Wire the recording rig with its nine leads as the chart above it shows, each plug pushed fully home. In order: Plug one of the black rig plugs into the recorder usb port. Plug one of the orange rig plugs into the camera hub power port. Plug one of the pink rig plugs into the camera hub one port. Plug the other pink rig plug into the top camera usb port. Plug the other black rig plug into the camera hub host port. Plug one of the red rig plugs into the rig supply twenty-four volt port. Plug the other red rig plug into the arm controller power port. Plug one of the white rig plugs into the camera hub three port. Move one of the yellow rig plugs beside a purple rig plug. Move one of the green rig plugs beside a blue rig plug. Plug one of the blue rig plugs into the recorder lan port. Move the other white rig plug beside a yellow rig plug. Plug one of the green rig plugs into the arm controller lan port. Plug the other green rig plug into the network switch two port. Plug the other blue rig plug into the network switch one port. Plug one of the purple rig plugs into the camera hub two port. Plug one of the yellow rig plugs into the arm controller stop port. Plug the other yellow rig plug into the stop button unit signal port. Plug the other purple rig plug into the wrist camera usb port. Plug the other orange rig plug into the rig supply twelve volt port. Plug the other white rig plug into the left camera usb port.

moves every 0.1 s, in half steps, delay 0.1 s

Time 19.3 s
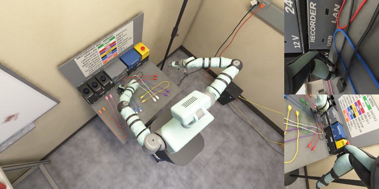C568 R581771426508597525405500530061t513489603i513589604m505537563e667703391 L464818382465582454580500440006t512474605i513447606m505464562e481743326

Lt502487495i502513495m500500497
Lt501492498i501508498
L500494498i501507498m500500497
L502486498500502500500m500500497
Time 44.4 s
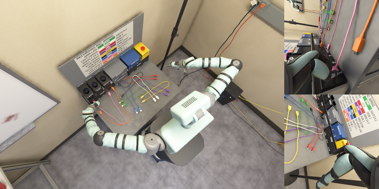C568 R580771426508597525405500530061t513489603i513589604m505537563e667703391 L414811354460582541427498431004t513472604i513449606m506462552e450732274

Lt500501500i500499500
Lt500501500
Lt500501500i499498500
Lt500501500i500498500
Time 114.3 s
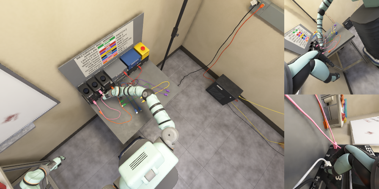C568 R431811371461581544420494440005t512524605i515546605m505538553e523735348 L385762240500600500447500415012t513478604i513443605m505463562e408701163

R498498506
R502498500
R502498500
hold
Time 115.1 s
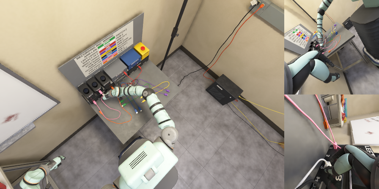C568 R431811370461581545420494441005t511524605i514546605m505538553e524735349 L385762241500600500447500415012t513478604i513443605m505463562e408701163

Rt502499499i499509500m500498507
Rt502497499i499511500m500499507
Ri498510501
Rt501498500i499505500
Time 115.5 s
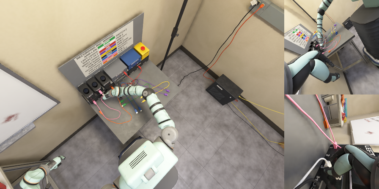C568 R431811371461581545420494441011t512522604i513555605m505536560e524735349 L385762241500600500447500415012t513478604i513443605m505463562e408701163

Ri500501500m500500502
R504494498t500500501i500499500m500500501
R508486492
R514478488t500501500
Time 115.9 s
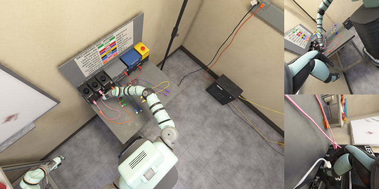C568 R431810370461580545420494441014t513520605i513558605m505536562e524735349 L385762241500600500447500415012t513478604i513443605m505463562e408701163

R524474484500504500500
R536474476502508498500
R552484471502514496500
R566492469502520494500
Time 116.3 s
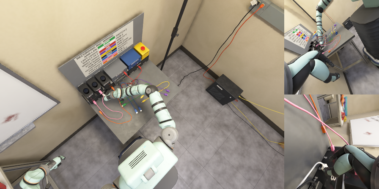C568 R437806366464580548417496444013t513521604i513557605m505536562e529728351 L385762241500600500447500415012t513478604i513443605m505463562e408701163

R576496469502520494500
R584496467502518494500e544470509
R590492467502512496500e556474509
R596488471500508498500e572482509
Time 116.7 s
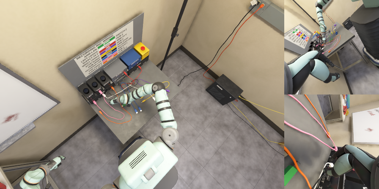C568 R454805359474580554410500456013t513521604i513557605m505536562e539720354 L385762241500600500447500415012t513478604i513443605m505463562e408702163

R598490485500516498500e572488505
R598492501500528500500e568494501
R596494519502544500500e562498499
R594500533502556500500
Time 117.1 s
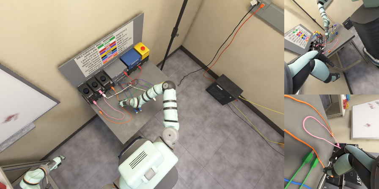C568 R478803359486580559403500477013t513521604i513557605m505536562e559717355 L385762241500600500447500415012t513478604i513443605m505463562e408701163

R592498541502560500500
R592500541504562498500
R590502539504562498500e526508496
R586504535504562498500e516508498
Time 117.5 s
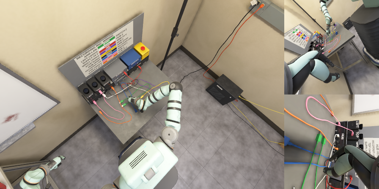C568 R499803367514579560403500522013t513521604i513557605m505536562e569719354 L385762241500600500447500415012t513478604i513443605m505463562e408701163

R576512529504562498500e502514502
R564520521504560498500e490526504
R550516513504552498500e482524504
R538514508502540498500e482518504
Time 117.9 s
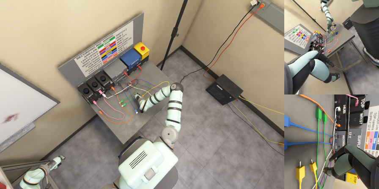C568 R512806372536578551418500558013t513521604i513557605m505536562e570722354 L385762241500600500447500415012t513478604i513443605m505463562e408701163

R522508504502522498500
hold
R502498500500502500500
hold
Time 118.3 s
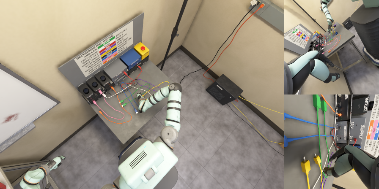C568 R516808372544577546427500569013t513521604i513557605m505536562e568724355 L385762241500600500447500415012t513478604i513443605m505463562e408701163

R502502500
R500514498498500502500
R500528498
R500532498498500502500
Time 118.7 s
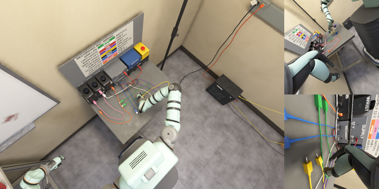C568 R516811372543578546427500569013t513521604i513557605m505536562e567725355 L385762241500600500447500415012t513478604i513443605m505463562e408701163

R502532498
R502524500
R502516498
R502506498
